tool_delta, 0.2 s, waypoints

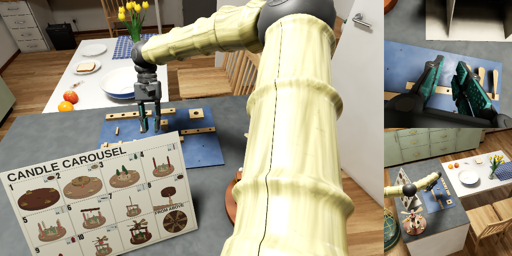R -158 546 595, 0 88 -47, -100 0 -1, 26. Base. Camera 698, -2 69 73, 100 4 0

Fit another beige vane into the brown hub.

R457572537500499499500 B500500500
